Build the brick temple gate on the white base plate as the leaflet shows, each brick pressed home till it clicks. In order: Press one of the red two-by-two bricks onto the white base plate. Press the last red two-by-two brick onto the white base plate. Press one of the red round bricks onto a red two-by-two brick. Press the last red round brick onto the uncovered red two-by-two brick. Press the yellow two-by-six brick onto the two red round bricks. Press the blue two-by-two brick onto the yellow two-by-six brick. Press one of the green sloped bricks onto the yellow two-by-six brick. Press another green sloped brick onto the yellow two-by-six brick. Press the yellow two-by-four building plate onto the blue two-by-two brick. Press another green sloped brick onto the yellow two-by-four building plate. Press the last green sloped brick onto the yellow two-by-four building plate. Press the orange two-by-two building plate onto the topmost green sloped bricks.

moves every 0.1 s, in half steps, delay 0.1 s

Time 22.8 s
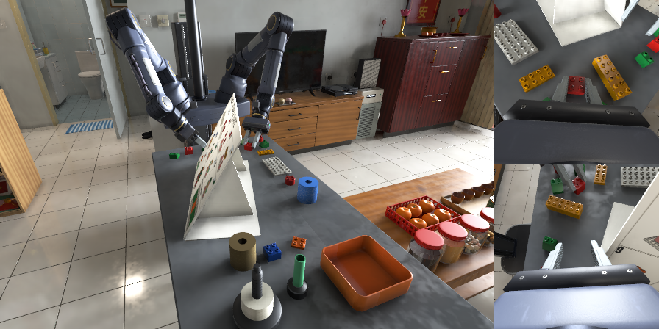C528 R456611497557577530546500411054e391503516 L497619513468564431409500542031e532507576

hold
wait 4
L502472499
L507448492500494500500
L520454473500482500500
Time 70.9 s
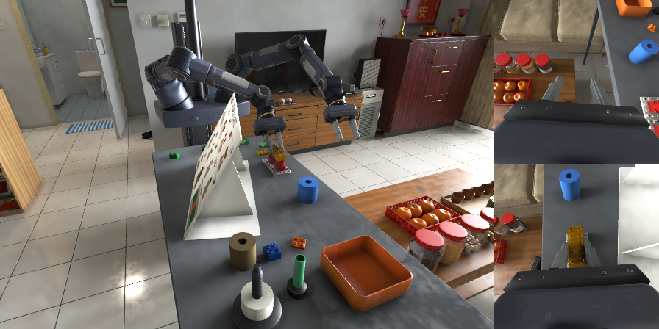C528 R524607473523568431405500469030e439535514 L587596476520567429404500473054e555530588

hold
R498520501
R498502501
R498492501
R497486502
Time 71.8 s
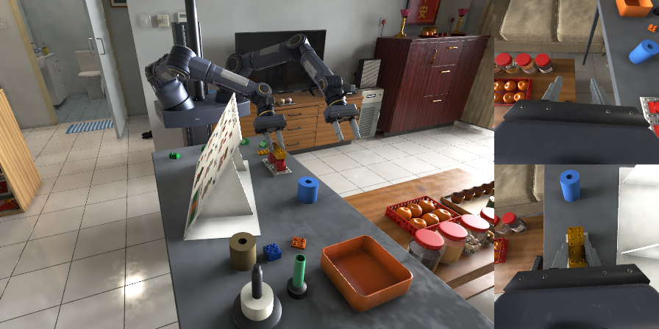C528 R524605473523570432405501469030e438533514 L588596476520567429404500473054e555530589

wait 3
R494492512
R489486526
R486488538
R483496545
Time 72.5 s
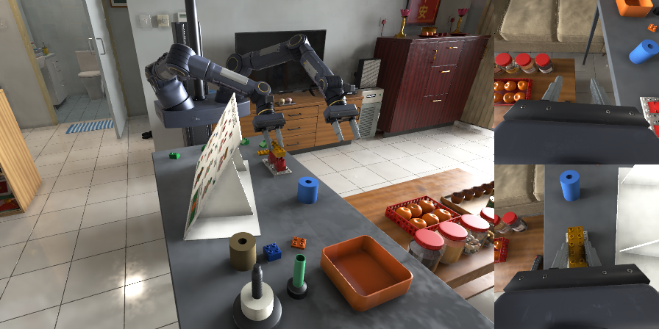C528 R523604476523569432405501469030e437531514 L588596476520568429404500473054e555530589

R485500543500500503500
R489498536e501498502
R491500522500500500500
hold
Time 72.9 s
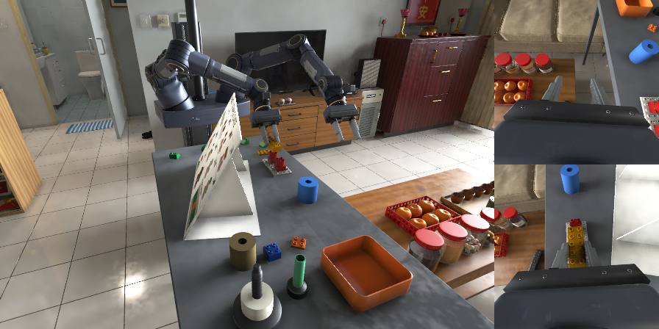C528 R520603485522570432405500468030e437528515 L588596476520568429404500473054e555530589

hold
R498498501
hold
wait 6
R505500479
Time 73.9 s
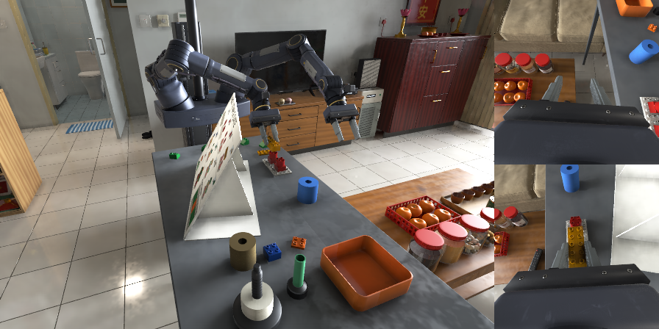C528 R520603485523570432405500468030e436528514 L588596476520568429404500473054e555530588

R511500457
R513502451499500498500
R512502456
R509506468
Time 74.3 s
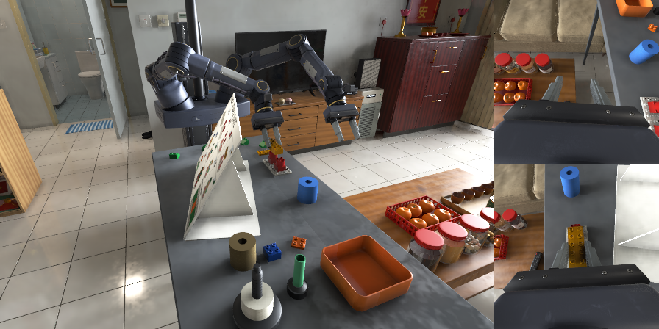C528 R522604479522570432405500469030e437531514 L588596476520568429404500473054e555530588

R503508480
hold
R499500498
hold
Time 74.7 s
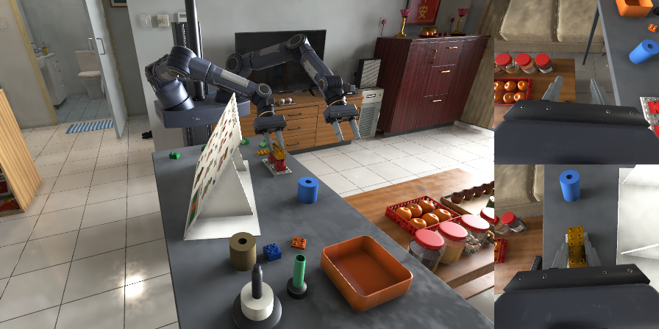C528 R524606473523569431405500468030e438534514 L588596476520568429404500473054e555530589

hold
R498502501
R498504501
R498504501
R496504501
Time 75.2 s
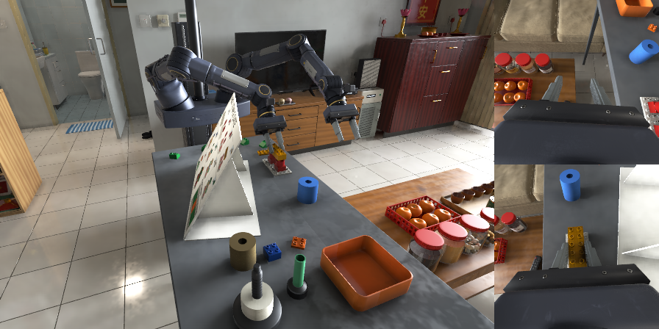C528 R524606473523569431405500468030e438534514 L588596476520568429404500473054e555530589

R496506501
R496510501
R496520501
R496528501
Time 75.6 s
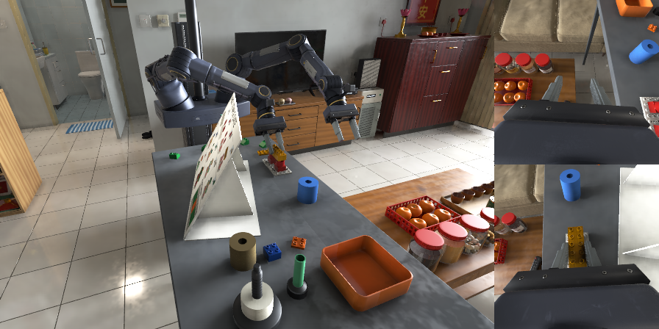C528 R524607473524568431405500468030e438534514 L588596476520567429404500473054e555530588

hold
hold
R496534501
R496538501
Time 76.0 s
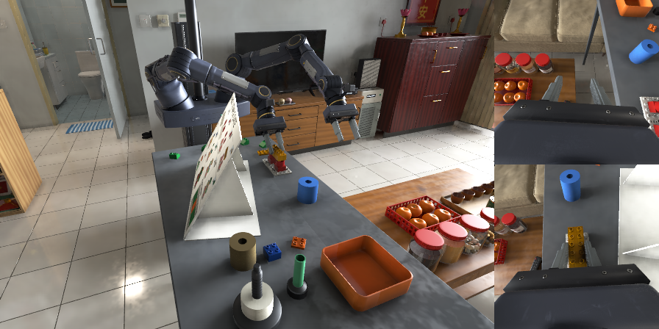C528 R524607473523568430405500468030e439535514 L588596476520567429404500473054e555530588

hold
hold
R496520501
R496502501
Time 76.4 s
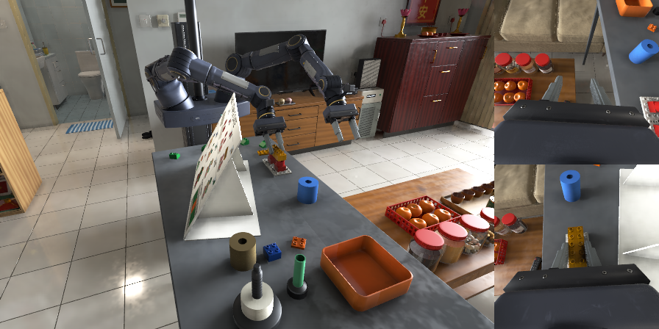C528 R524607473524568430405500468030e439535514 L587596476520567429404500473054e555530588

R496492501
R496486501
R497486502
hold
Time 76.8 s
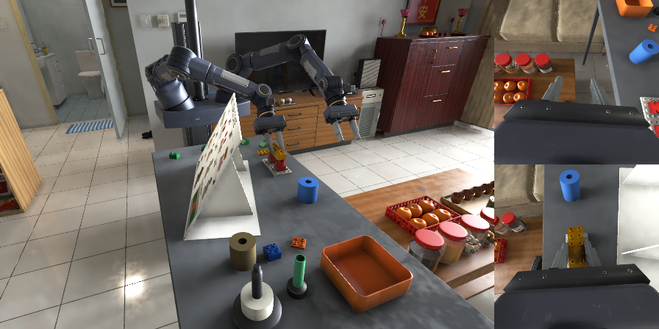C528 R524605473523569431405500469030e438534514 L588596476520568429404500473054e555530588

R498496501
hold
hold
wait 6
R494492512
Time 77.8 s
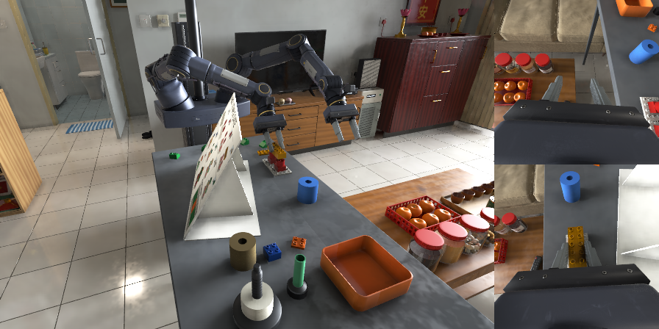C528 R524605473523569431405500468030e438533514 L588596476520568429404500473054e555530589

R490488527
R487490539
R483496545
R484498542501500502500
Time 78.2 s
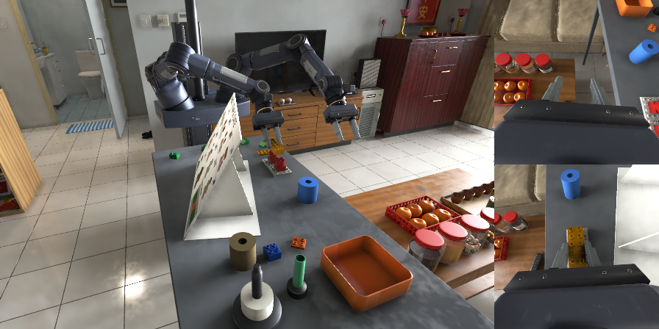C528 R522603479523569431405500468030e437530514 L588596476520568429404500473054e555530589

R486498535
R491498522
R496500508
hold
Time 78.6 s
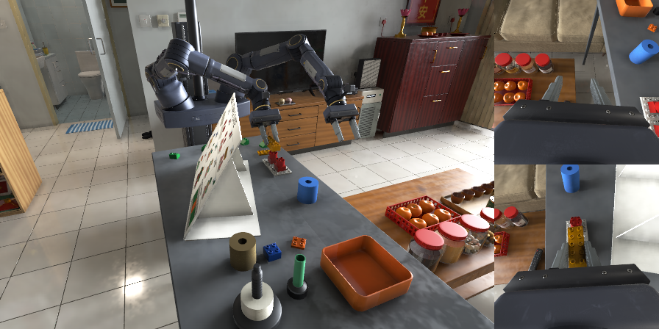C528 R520603485523569432405500468030e436528515 L588596476520568429404500473054e555530589

hold
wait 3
R505500479
R511500457499502498500
R513502451
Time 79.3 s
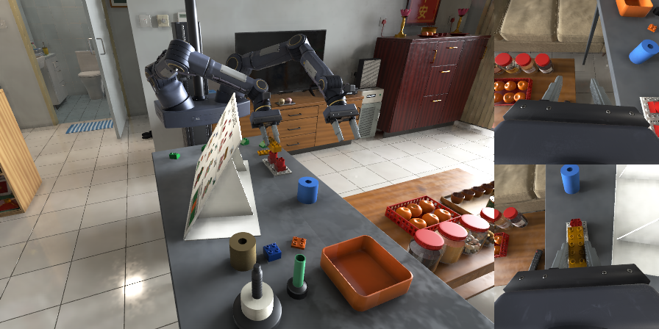C528 R521604482522569432405500469030e437529515 L588596476520567429404500473054e555530588

R512502459
R507506470
R503508480
R501504492499500498500
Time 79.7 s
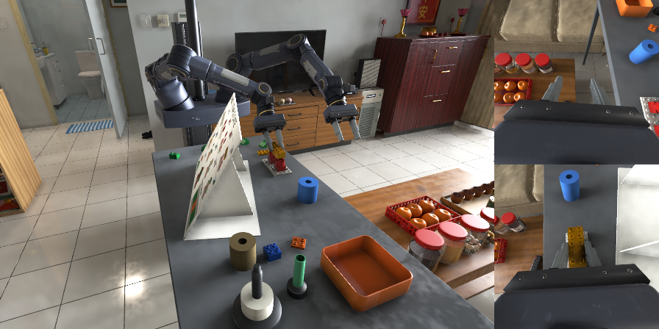C528 R523605474522569431405500469030e438532514 L588596476520568429404500473054e555530588

hold
hold
hold
R497500500
R497504500
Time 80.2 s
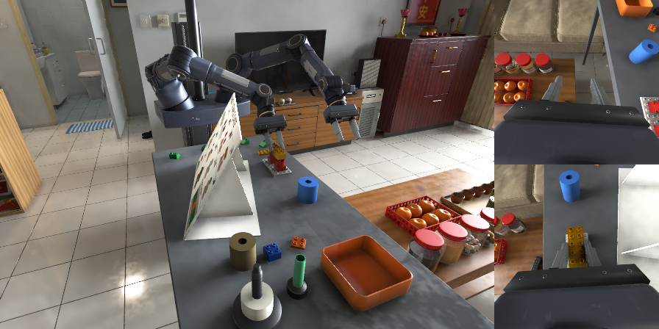C528 R524606473523569431405500469030e438533514 L588596476520568429404500473054e555530589

R498506501
R498504501
R498506501
R497510502
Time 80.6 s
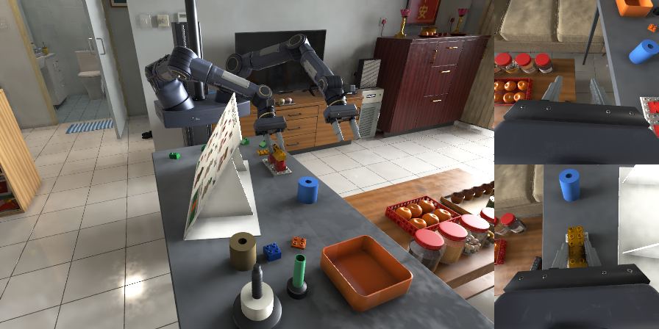C528 R524607473523568431405500469030e439534514 L588596476520567429404500473054e555530589

R497520502
R497528502
hold
R497530502
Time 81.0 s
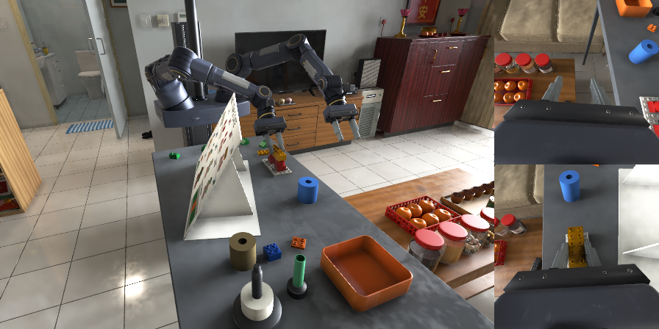C528 R524607473523567430405500469030e439535514 L588596476520567429404500473054e555530588

hold
hold
R496534501
R496538501
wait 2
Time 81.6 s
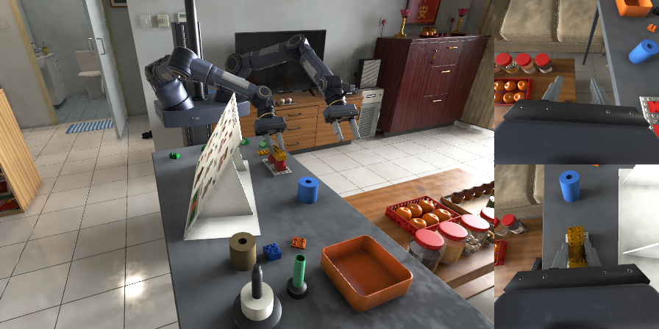C528 R524607473523567430405500469030e439535514 L587596476520567429404500473054e555530588

R497520502
R497502502
R497492502
R497486502
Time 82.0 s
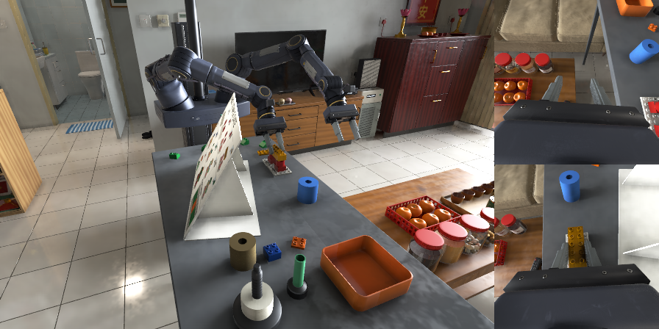C528 R524607473523567430405500469030e439534514 L588597476520568429404500473054e555531588

R496486501
R497492502
hold
hold
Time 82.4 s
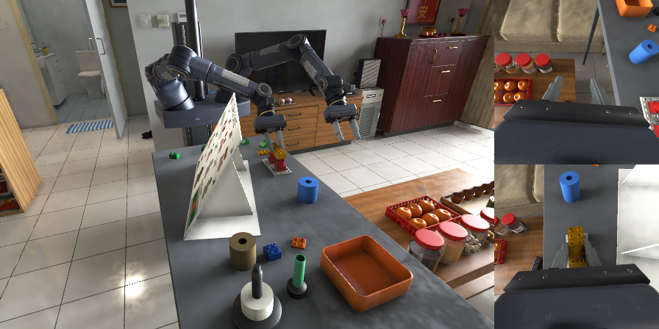C528 R524605473523569431405500469030e438533514 L588596476520567429404500473054e555530589

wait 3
R494492512
R489486526
R486488538
R485496543501500502500e494494499
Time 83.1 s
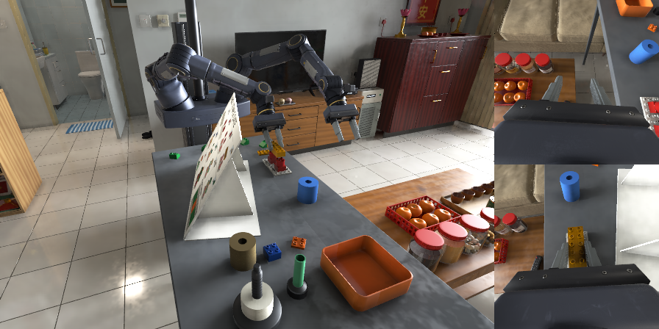C528 R523604476523569431405500469030e438531514 L588596476520568429404500473054e555530589

R485500543
R486500535
R491498522
hold
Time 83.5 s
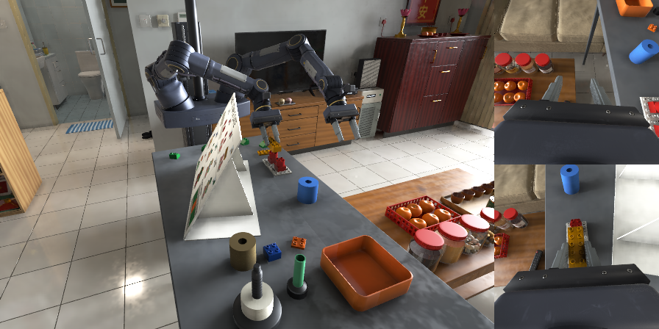C528 R520603484522569431405500469030e437529514 L588596476520568429404500473054e555530589

hold
hold
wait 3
R505500479
R511500457
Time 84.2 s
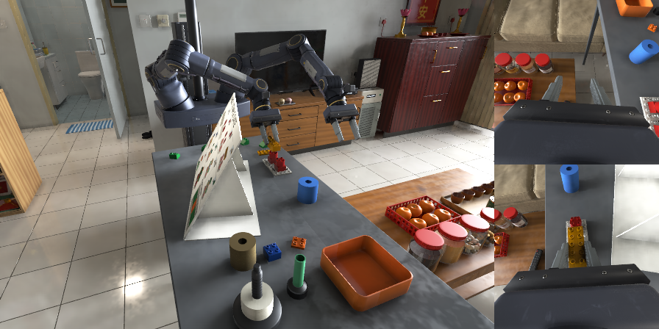C528 R520603485522569431405500469030e437529515 L588596476520568429404500473054e555530589

R512502452499500498500
R511502457
R507506470
R505508479
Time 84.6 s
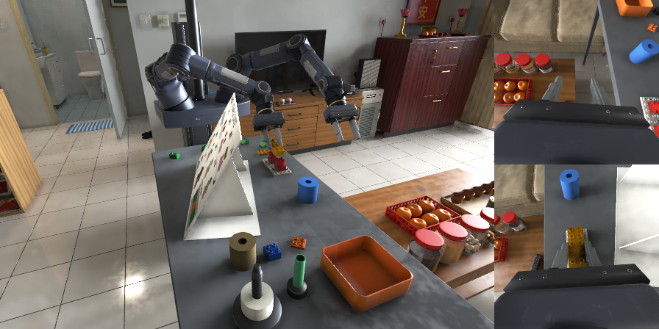C528 R523604476522569431405500469030e438532514 L588596476520568429404500473054e555530588

R501506492499500498500
hold
hold
hold
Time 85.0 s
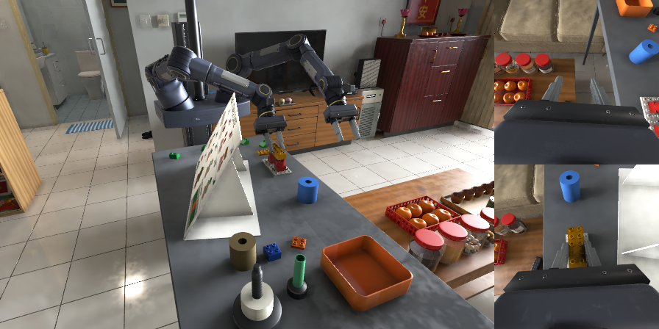C528 R524606473523569431405500469030e438534514 L588596476520568429404500473054e555530589

R498500501
R498502501
R498504501
R497504500
R496506501
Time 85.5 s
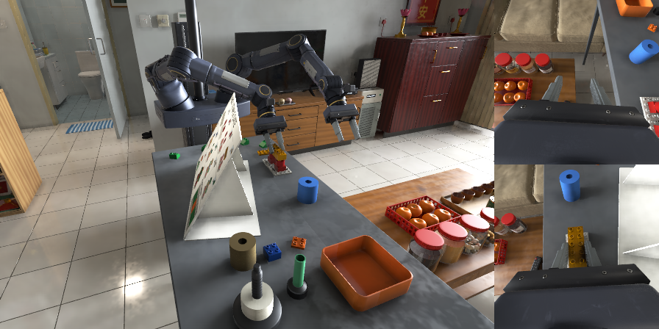C528 R524606473523569431405501469030e438534514 L588596476520568429404500473054e555530589

R496510501
R497520502
R497526502
R497528502
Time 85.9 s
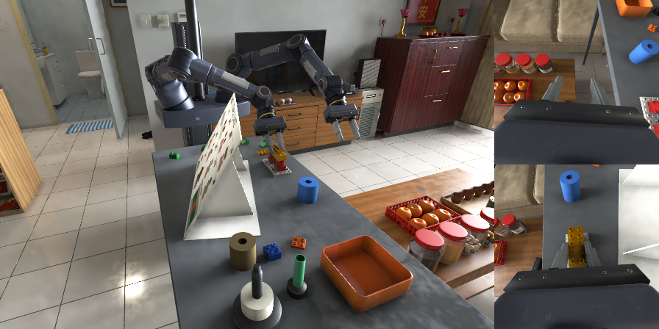C528 R524607473523567430405500469030e439535514 L588596476520567429404500473054e555530588

hold
hold
hold
R497534502
R497538502
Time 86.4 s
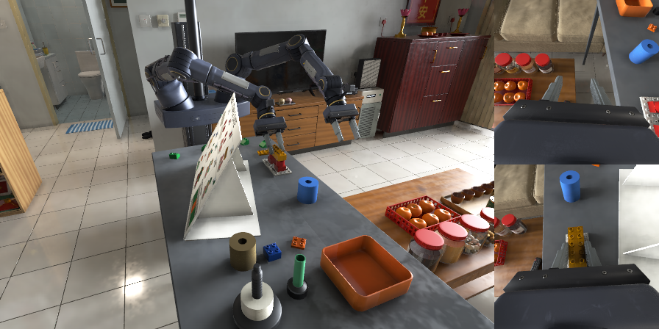C528 R524607473523567430405501469030e439535514 L588596476520567429404500473054e555530588

hold
hold
R497520502
R497502502
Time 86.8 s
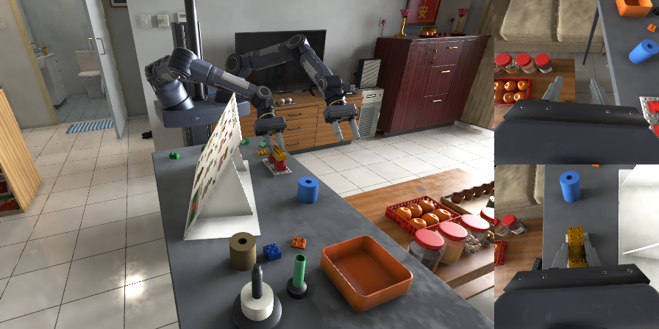C528 R524607473523567429405501469030e439535514 L587596476520567429404500473054e555530588

R497492502
R497484502
hold
hold
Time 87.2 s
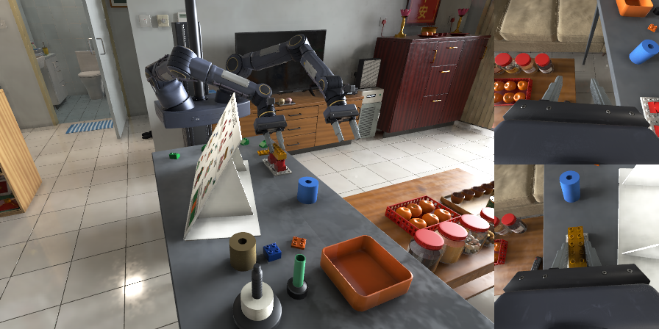C528 R524605473523569431405501469030e438534514 L588596476520568429404500473054e555530588

hold
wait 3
R494492512
R489486526
R486488538501500502500
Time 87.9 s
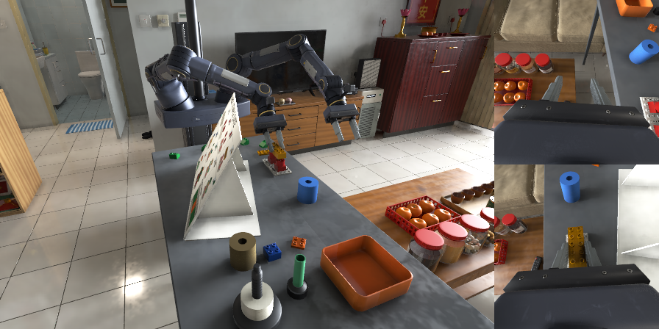C528 R524605474523569431405501469030e438533514 L588596476520568429404500473054e555530589

R485496543
R485500543
R486498535501500502500
R491498522
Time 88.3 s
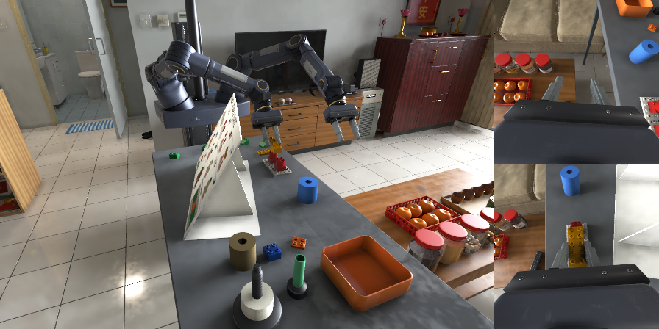C528 R521603483522569431405500469030e437529515 L588596476520568429404500473054e555530589

hold
hold
hold
hold
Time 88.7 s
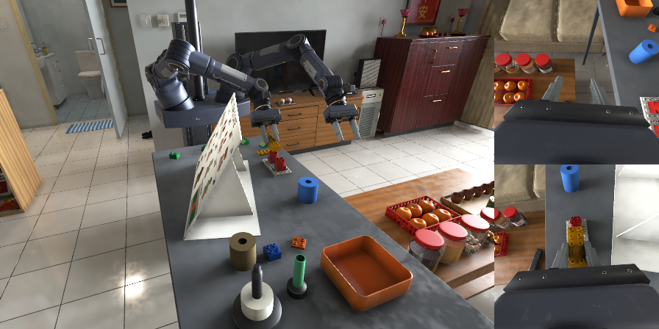C528 R520603485522570432405500469030e437528515 L588596476520568429404500473054e555530589

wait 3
R503500478499500498500
R511500457
R513502451499500498500
R512502459498498497500
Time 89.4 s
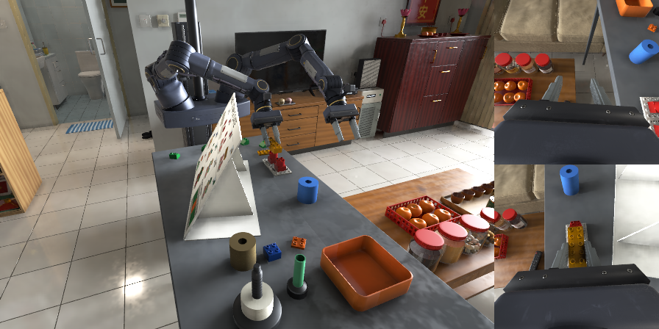C528 R521604481522569431405500469030e437530514 L588596476520568429404500473054e555530589

R507506470
R503508480
R501504492
hold
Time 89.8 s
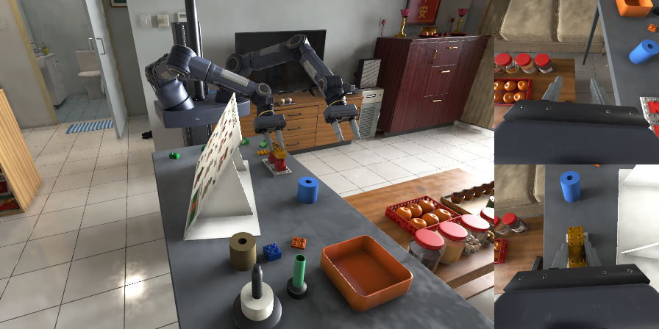C528 R524605473523569431405501468030e438533514 L588596476520568429404500473054e555530589

hold
R497502502
R497504500
R497506500
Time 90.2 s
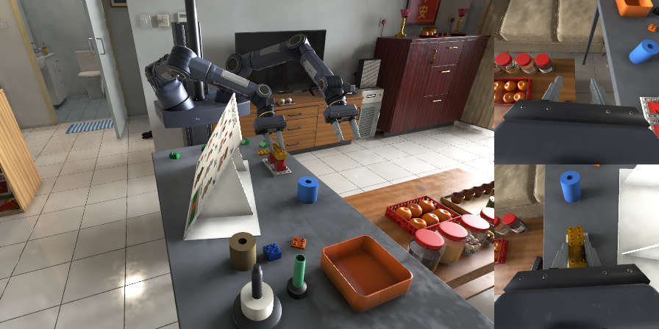C528 R524606473523568431405501468030e438533514 L588596476520568429404500473054e555530589

R498504501
R497506502
R497512502
R497520502
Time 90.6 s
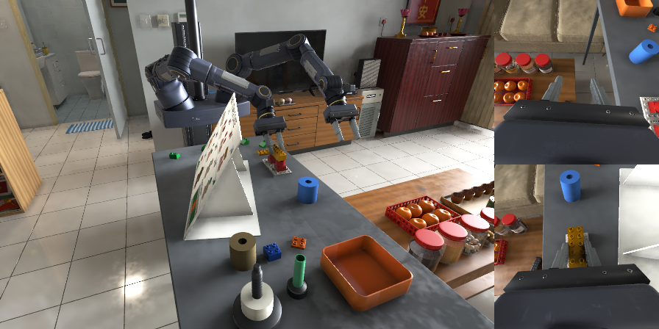C528 R524607473524567430405501469030e438534514 L588596476520567429404500473054e555530589

R497528502
R497528502
R497522502504500502500
hold
hold
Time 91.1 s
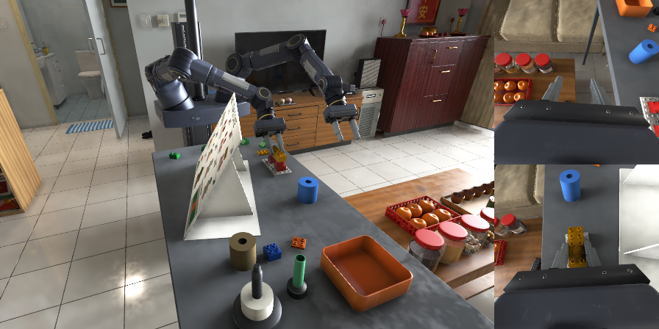C528 R524608473524567429405500469030e439535514 L588596476520567429404500473054e555530588

R497508502
R497498502504500502524
R497496502
R497496502
R497496502
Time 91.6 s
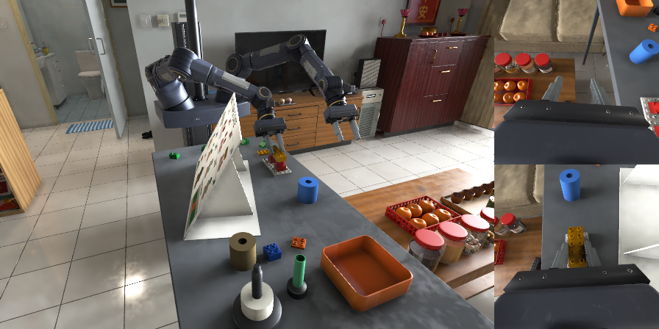C528 R524608473523568430405500469030e439535514 L588597476520568429404500473054e555530588

hold
hold
R496494501 L497494502
R497474502 L489474508503498500500
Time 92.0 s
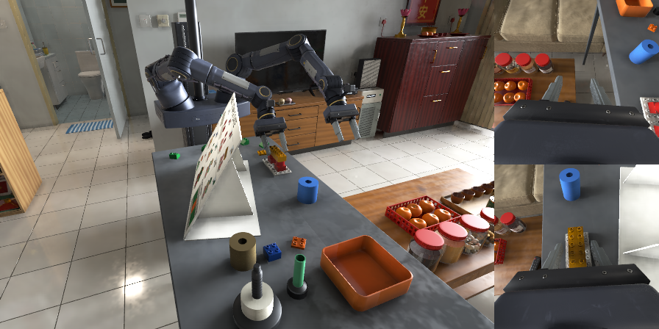C528 R524608473523568431405500469054e439534514 L588596476520568429404500473054e555530589

R493452508502496499500 L479450515506496501500
R479444528502486499500 L463430527507492502500
R462452546503476500500 L450420537510488503500
R453462557504468502500e425454483 L446416542512486503500
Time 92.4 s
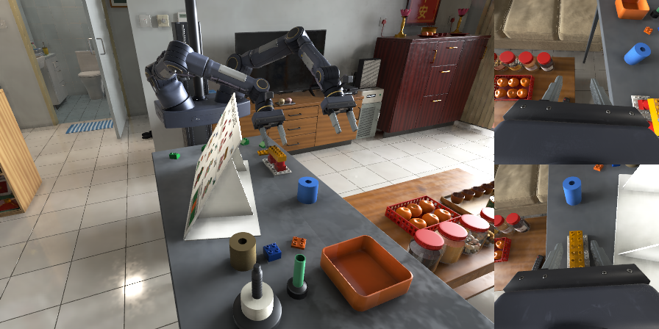C528 R522599476526569432407501464054e434528513 L584587479521570432405500470054e552520591

R450470564504466502500 L446416542514486505500
R449476565502464503500 L446416542514488505500
R450476564502464503500 L445416540514488505500
R449476565504466502500 L445416540512488506500
